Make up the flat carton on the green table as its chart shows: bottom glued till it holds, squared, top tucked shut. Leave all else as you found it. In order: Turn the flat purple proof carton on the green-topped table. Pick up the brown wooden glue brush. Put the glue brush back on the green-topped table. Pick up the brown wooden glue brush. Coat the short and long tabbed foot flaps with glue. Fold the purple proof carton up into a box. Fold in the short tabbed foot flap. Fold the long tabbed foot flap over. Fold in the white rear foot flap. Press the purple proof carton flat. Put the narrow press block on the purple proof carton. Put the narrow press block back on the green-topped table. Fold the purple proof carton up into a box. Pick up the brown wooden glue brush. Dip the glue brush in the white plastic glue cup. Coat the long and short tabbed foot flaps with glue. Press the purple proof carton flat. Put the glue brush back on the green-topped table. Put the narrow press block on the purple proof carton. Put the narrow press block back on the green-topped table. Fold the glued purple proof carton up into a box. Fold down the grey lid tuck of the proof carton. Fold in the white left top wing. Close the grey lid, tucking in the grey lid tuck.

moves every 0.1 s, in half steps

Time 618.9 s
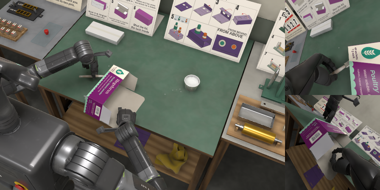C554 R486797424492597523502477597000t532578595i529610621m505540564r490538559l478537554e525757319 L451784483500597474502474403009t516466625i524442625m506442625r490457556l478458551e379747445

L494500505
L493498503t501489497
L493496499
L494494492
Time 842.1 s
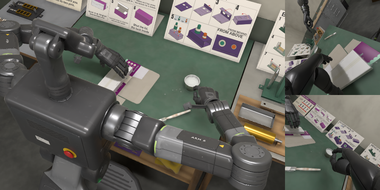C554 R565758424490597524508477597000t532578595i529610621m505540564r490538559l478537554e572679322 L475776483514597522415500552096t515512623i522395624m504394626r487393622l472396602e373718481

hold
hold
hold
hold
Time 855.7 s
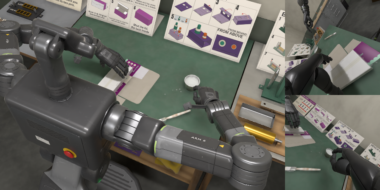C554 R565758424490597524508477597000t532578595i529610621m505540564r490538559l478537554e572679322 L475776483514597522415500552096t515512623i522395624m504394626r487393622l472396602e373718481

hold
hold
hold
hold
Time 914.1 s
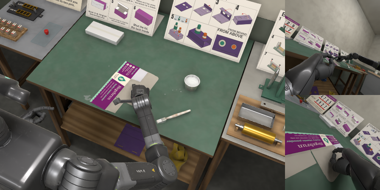C554 R501797455494598520502480598000t532578595i529614620m505540564r490538559l478537554e523752347 L406790418595515474470546416000t533422594i529390621m505460564r490462558l478463555e315761356

R465504450i500494502 L519558409489496468500e609542404
R465504450i500493503 L542570420491498477500e600538441
R466504452 L561576438497500488500e583534478
R467506454i500493503 L571578453498502496500e570532502
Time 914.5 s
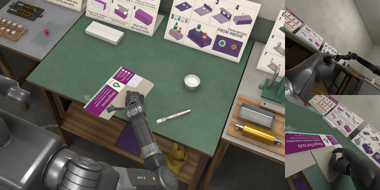C554 R495797446494598521502479598000t532578595i529612620m505540564r490538559l478537554e523754339 L414803403597501476478545414000t533422594i529390621m505460564r490462558l478463555e334768342

R464506453i500492503 L564570463
R466506452 L541542478
R464506453i500492503 L514514493
R463506451i500492503
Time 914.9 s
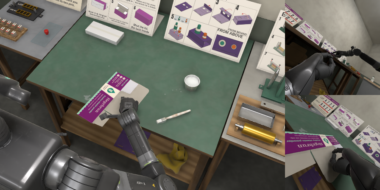C554 R488797437494598521502479598000t532578595i529612621m505540564r490538559l478537554e522757332 L420810399597501475477545414000t533422594i529390621m505460564r490462558l478463555e343771343

R463506451
R466508452i500492503
R471508458
R481508474i500492502
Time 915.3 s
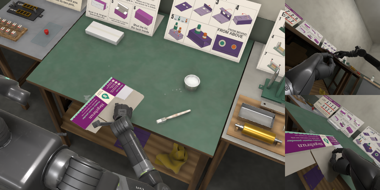C554 R482797429494598521502479598000t532578595i529611621m505540564r490538559l478537554e521759326 L420810399597501475477545414000t533422594i529390621m505460564r490462558l478463555e342771343

hold
hold
Ri500491503
hold
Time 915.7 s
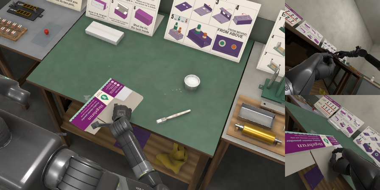C554 R482797428494598521502479598000t532578595i529610621m505540564r490538559l478537554e520759325 L420810399597501475477545414000t533422594i529390621m505460564r490462558l478463555e342771343

hold
L499500503
L498502505
hold
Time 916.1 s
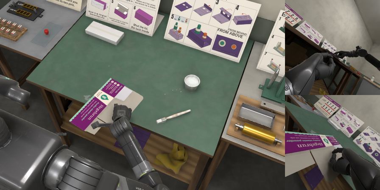C554 R482797428494598521502479598000t532578595i529610621m505540564r490538559l478537554e521759325 L420810400597501475477545414000t533422594i529390621m505460564r490462558l478463555e342771344

L500500504
hold
hold
hold
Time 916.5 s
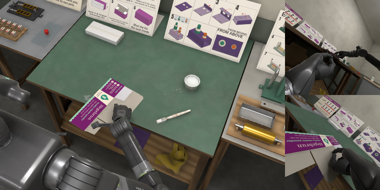C554 R482797428494598521502479598000t532578595i529610621m505540564r490538559l478537554e521759325 L420810400597501475477545414000t533422594i529390621m505460564r490462558l478463555e342772344

Ri500491503 L535500519500504500500
L568500532500510500500
L581496539
L566494535
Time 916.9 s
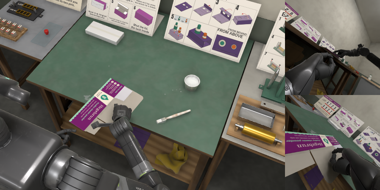C554 R482797429494598521502479598000t532578595i529610621m505540564r490538559l478537554e521759325 L431810405596501471473545415000t533422594i529390621m505460564r490462558l478463555e348775350

L552492530
L547488529
L531480518499500503500e502502510
L512472507496500506500
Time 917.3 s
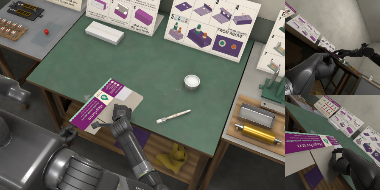C554 R482797429494598521502479598000t532578595i529610621m505540564r490538559l478537554e521759325 L439808409596502470473545415000t533422594i529390621m505460564r490462558l478463555e352777353

L497464499493498512500
Ri499492503 L494460496491498518500
L497456499487496519500i500501501
L499456503488496521500
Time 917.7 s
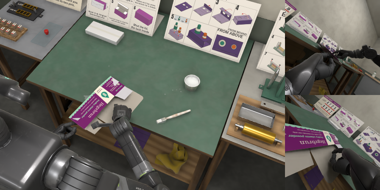C554 R482797428494598521502479598000t532578595i529610622m505540564r490538559l478537554e520759325 L439801408595511471469535412000t533422594i528392622m505460564r490462558l478463555e344773349

L500454504486494522500i500499500
L501456506486494522500
L504456509485494520500i501497499
L508458512487494519500
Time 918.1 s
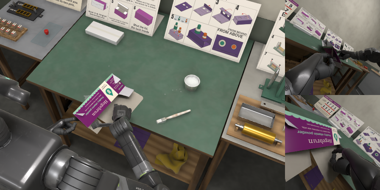C554 R482797428494598521502479598000t532578595i529610622m505540564r490538559l478537554e521759325 L439793409594522473468522408000t533422594i527391622m505460564r490462558l478463555e332770351

Ri499492502 L511458515487492519500i502497499
L516458515487492519500i502498499
L515458517487492519500i502499499e432446705
L512466521487492519500e464440694
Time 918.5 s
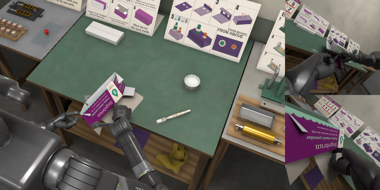C554 R482797429494598521502479598000t532578595i528610621m505540564r490538559l478537554e521759325 L441785412592532475471510405000t533422594i527392622m505460564r490462558l478463555e317762379

L515472522486490522500e497450652
L519472522486490522500e517464618
Ri501491503 L524474522486492522500e529478593
L526476521488494521500i504495498e534486572
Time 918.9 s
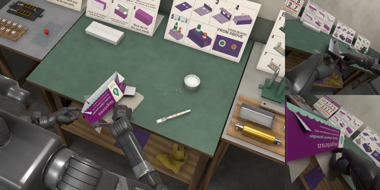C554 R482796429494597522503478598000t532578595i527613620m505540564r490538559l478537554e521759324 L443782416588542478477497403000t533422594i526394622m505460564r490462558l478463555e318755403

Ri502489504 L521482517492498515500
Ri502487504 Li506494498
hold
Ri503485505 Li507493498
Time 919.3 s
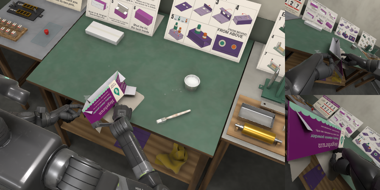C554 R482796429494597522503478598000t532578595i527613620m505540564r490538559l478537554e521759324 L444781417586546478479492402000t533422594i526394622m505460564r490462558l478463555e320753409

Ri503484505 Li507492497
Li508491496
Ri503483505
Ri503482505 Li508492496
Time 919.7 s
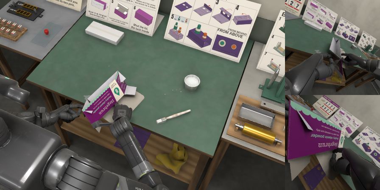C554 R482796429494597522503478597000t532578595i528614620m505540564r490538559l478537554e520759324 L444781417586546478480492402000t533422594i528391621m505460564r490462558l478463555e320753409

Ri503481505
Li508493497
Ri502480505
hold
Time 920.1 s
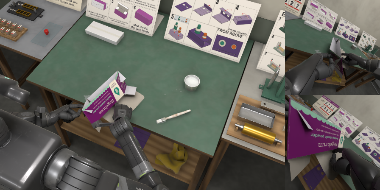C554 R483796429494597523504477597000t532578595i529612620m505540564r490538559l478537554e520759324 L444781417586546478480492402000t533422594i529388621m505460564r490462558l478463555e320753409

Ri502479505 L512494503
Li508495497
Ri502479505
Ri502478505
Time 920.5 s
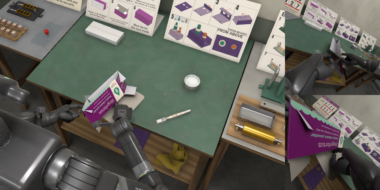C554 R483796429494597523504477597000t532578595i529612620m505540564r490538559l478537554e520759324 L444781417586546478480492402000t533422594i529388621m505460564r490462558l478463555e320753409

hold
Li507496498
Ri502477506
hold
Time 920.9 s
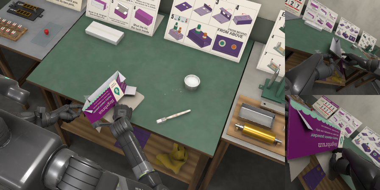C554 R483796429494597523504477597000t532578595i529612621m505540564r490538559l478537554e520759324 L444781417586546479480492402000t533422594i529389622m505460564r490462558l478463555e320753409

Li507494497
Ri501477505
Li507494497
Li507497497
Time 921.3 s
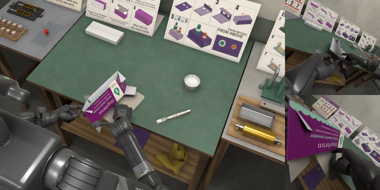C554 R483796429494597523504477597000t532578595i529611621m505540564r490538559l478537554e520759324 L444781417586546478480492402000t533422594i529388621m505460564r490462558l478463555e320753409

Ri501477505 Li507497497
Li507497497
Li507497498
Ri501477505 Li507498498
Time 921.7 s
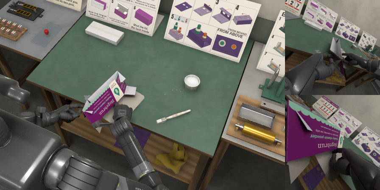C554 R483796429494597523504477597000t532578595i529610621m505540564r490538559l478537554e520759324 L444781417586546478480492402000t533422594i529389621m505460564r490462558l478463555e321753409

hold
hold
Li506498499
hold
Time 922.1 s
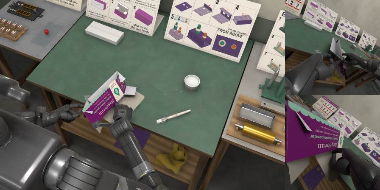C554 R483796429494597524504477597000t532578595i529610622m505540564r490538559l478537554e520759324 L444781417586546478480492402000t533422594i529389620m505460564r490462558l478463555e321753409

Ri502477504
Li506499499
hold
Ri502478504 Li506499500
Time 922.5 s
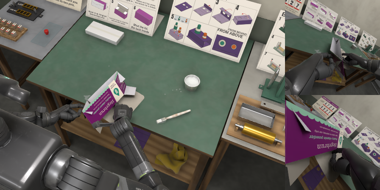C554 R483796429494597524504477597000t532578595i529608622m505540564r490538559l478537554e520759324 L444781417586547478480492402000t533422594i529391621m505460564r490462558l478463555e321753409

Ri502479504 Li507497499
hold
Ri502480504
hold
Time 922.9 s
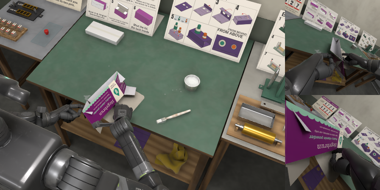C554 R483796429494597524504477597000t532578595i529608622m505540564r490538559l478537554e520759324 L444781417586547478480492402000t533422594i529391622m505460564r490462558l478463555e321753409

hold
Ri502481504 L507496501
L503498501i507496498
L500500500
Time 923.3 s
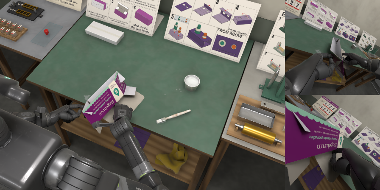C554 R483796429494597523504477597000t532578595i529609622m505540564r490538559l478537554e520759324 L444781417586546478479492403000t533422594i529390621m505460564r490462558l478463555e320753409

L497502499
L497502499
Ri501482503 L496502500
L497502499
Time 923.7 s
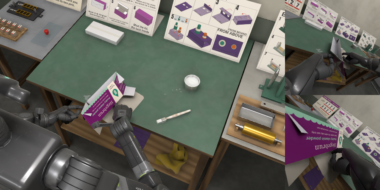C554 R482796429494597523503478597000t532578595i530606622m505540564r490538559l478537554e520759324 L442783416586546478479492403000t533422594i530390621m505460564r490462558l478463555e318752408

Ri501484503 L496504500i505497499
Ri501487503 L494504501i504498499
L491506504
Ri500489503 L491510504i502498499
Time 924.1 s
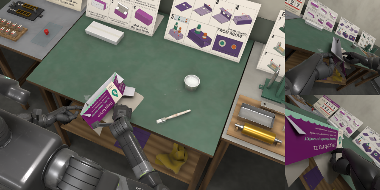C554 R482796429494597522503478598000t532578595i530605623m505540564r490538559l478537554e520759324 L440784417586546477478493403000t533422594i534388620m505460564r490462558l478463555e317752407

Ri500490502 L488512503i499500500
L487512504i496502501
Ri499490502 L485512505i495503501
L483512506
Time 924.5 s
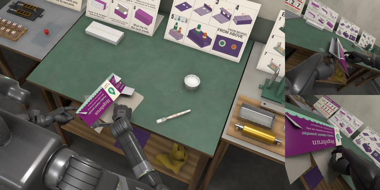C554 R482796429494597522503478598000t532578595i529605622m505540564r490538559l478537554e520759324 L438786417586546477478493403000t533422594i530390621m505460564r490462558l478463555e314751405

Ri499490502 L478512504
Ri500491502 L474510506
L470508507
Ri500492502 L471508509
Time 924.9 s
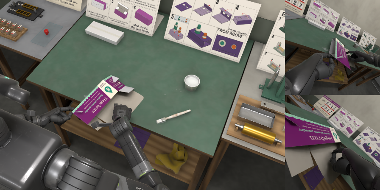C554 R482796429494597522502478598000t532578595i529606622m505540564r490538559l478537554e520759324 L432788418586546477478493403000t533422594i529390621m505460564r490462558l478463555e311748403

L470510507
Ri500493502 L471510509
L470510507
Ri500494502 L481506507
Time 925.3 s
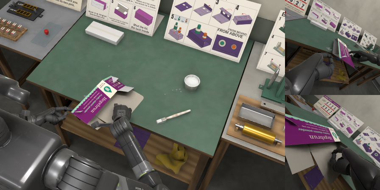C554 R482797429494597522502479598000t532578595i529606622m505540564r490538559l478537554e520759324 L427790419586546477478493403000t533422594i529390621m505460564r490462558l478463555e307745401

R499510498
Ri500495502
hold
Ri501496502
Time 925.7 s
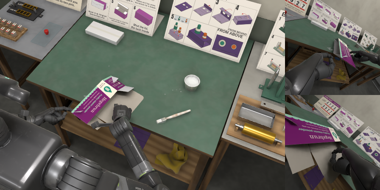C554 R482797428494598521502479598000t532578595i528607622m505540564r490538559l478537554e521759324 L426790420586546477478493403000t533422594i529390621m505460564r490462558l478463555e306744400

Ri501497502
hold
Ri501497501
Ri501495501
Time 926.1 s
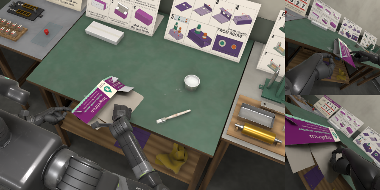C554 R482797428494598521502479598000t532578595i528608622m505540564r490538559l478537554e521759324 L426790420586546477478493403000t533422594i529390621m505460564r490462558l478463555e306744400

Ri501496501
Ri501498501
L503500501
hold
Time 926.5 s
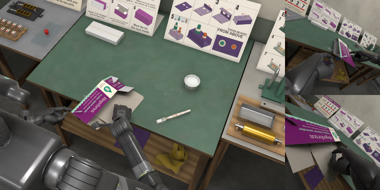C554 R482797428494598521502479598000t532578595i528609622m505540564r490538559l478537554e521759324 L426790419586546477478493403000t533422594i529390621m505460564r490462558l478463555e306744400

Ri502498500
Ri502499500 L498504492505502491500
L499506474511506481500
L501510460515510475500e508570332
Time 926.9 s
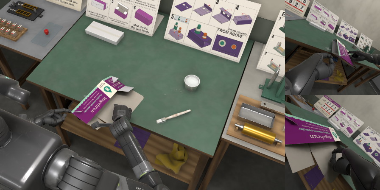C554 R482797428494598521502479598000t532578595i529609622m505540564r490538559l478537554e521759324 L426791416589540477475500403000t533422594i529390621m505460564r490462558l478463555e305747394

L502510463514510478500e541584279
L485524474509506487500e572572262
L479530479507504492500e585548302
L484524476510504489500e584530356
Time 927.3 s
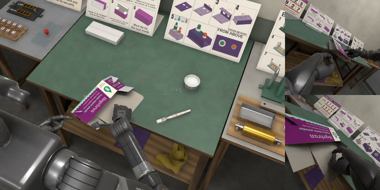C554 R482797428494598521502479598000t532578595i529610621m505540564r490538559l478537554e521759324 L424794410591533475471509405000t533422594i529390621m505460564r490462558l478463555e316760354

L501518471514506482500e587524394
L516516464516508477500e585522422
Ri501498500 L533514467513506481500e567520459
L547510473508504485500e551518482
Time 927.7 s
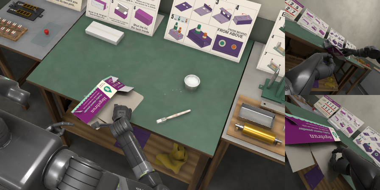C554 R482797428494598521502479598000t532578595i529610621m505540564r490538559l478537554e521759324 L428797404594524474469521407000t533422594i529390621m505460564r490462558l478463555e331764338

L555508480506504490500
Ri500497501 L551504487506504493500
L540500496504502494500
Ri500496502 L528494509
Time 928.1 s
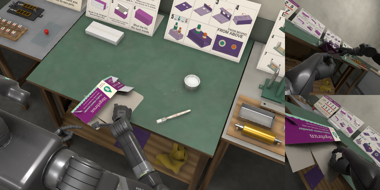C554 R482797428494598521502479598000t532578595i529610621m505540564r490538559l478537554e521759325 L437798401594520473469526408000t533422594i529390621m505460564r490462558l478463555e339768338

L521490517
Ri500497502 L518488520
L518488520
Ri500498501 L518488518
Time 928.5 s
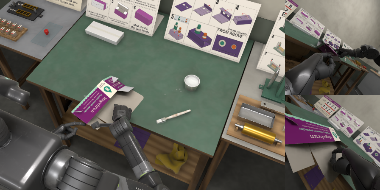C554 R482797428494598521502479598000t532578595i529609622m505540564r490538559l478537554e521759324 L441796404594519473469526408000t533422594i529390621m505460564r490462558l478463555e340770341

L514486515499500503500
L510484511
L505484506499500503500
L505484506497498504500
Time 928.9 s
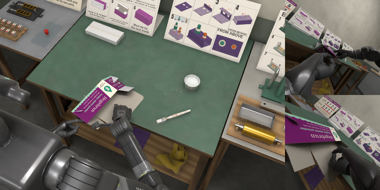C554 R482797428494598521502479598000t532578595i528610622m505540564r490538559l478537554e521759324 L442793406594521473468524408000t533422594i528390621m505460564r490462558l478463555e339770343

L505482506496498506500
L506482508494498507500
L507482510494498510500
L507482510492496511500
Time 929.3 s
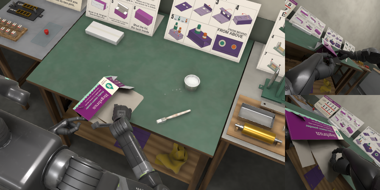C554 R482797428494598521502479598000t532578595i528610622m505540564r490538559l478537554e521759324 L444790407593525474468519407000t533422594i529391621m505460564r490462558l478463555e334770349

Ri501498500 L504484509493496512500i501500501e456494556
L505480511494496510500e477496535
L508478512495498507500e507504497
Ri501497501 L508478512493496508500e530508466
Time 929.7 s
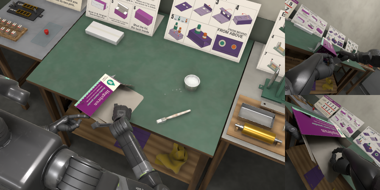C554 R482797428494598521502479598000t532578595i529610621m505540564r490538559l478537554e521759324 L445786409592530474469514406000t533422594i529391622m505460564r490462558l478463555e329769356

Ri501498501 L508484512492496511500i500501500e549510445
L504488513493494512500e552508446
Ri501496502 Li500500499e536504465
Ri501497502 Li500498499
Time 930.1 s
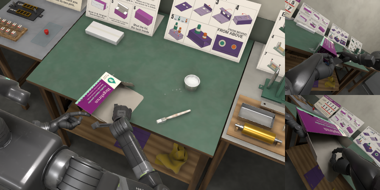C554 R482797428494598521502479598000t532578595i529610621m505540564r490538559l478537554e521759325 L446785410591534476472508404000t533422594i529393622m505460564r490462558l478463555e337771347

Li500496498
hold
Li500496499
hold
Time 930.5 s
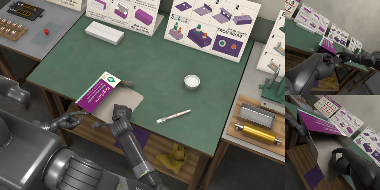C554 R482797428494598521502479598000t532578595i529610622m505540564r490538559l478537554e521759324 L445785410591534476472508405000t533422594i529389621m505460564r490462558l478463555e338771346

Ri500498501
L500498504498500501500
Ri500499500 L502492508495498504500i500499499
Ri500497500 L503488512493498508500e530504484
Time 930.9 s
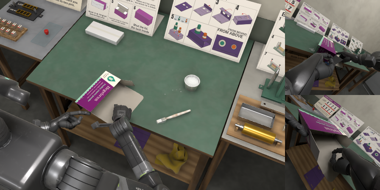C554 R482797428494598521502479598000t532578595i529611621m505540564r490538559l478537554e521759324 L446784411590535476472506404000t533422594i528389621m505460564r490462558l478463555e339771346

L507486514494496510500i501500499e533506486
L507488514494496510500i501501500e528506493
L505490515494496510500e529508495
Ri500496502 L505490515494496510500i500501501e528508498
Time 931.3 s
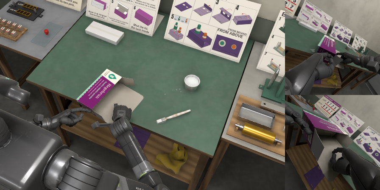C554 R482797428494598521502479598000t532578595i529611620m505540564r490538559l478537554e521759325 L447782413589540476474500403000t533422594i529390621m505460564r490462558l478463555e345772344

L507490514494496510500e529508500
L509488514494494510500e529506501
L509488514492496511500e529506504
Ri500495502 L508492512493496508500e525506506
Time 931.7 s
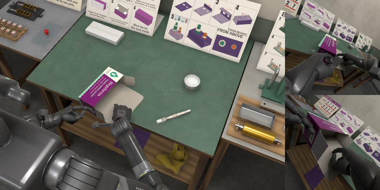C554 R482797428494598521502479598000t532578595i529611621m505540564r490538559l478537554e521759325 L448780415586545477477494403000t533422594i529391622m505460564r490462558l478463555e350774344

Li500498499e513504505
L502498504
hold
hold
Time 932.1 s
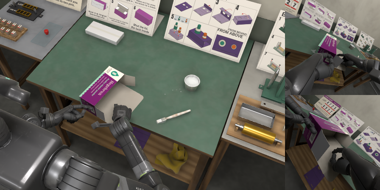C554 R482797428494598521502479598000t532578595i529610621m505540564r490538559l478537554e521759325 L448780416586545477478493403000t533422594i529390621m505460564r490462558l478463555e352774344

hold
Ri500495502
L499500503
hold
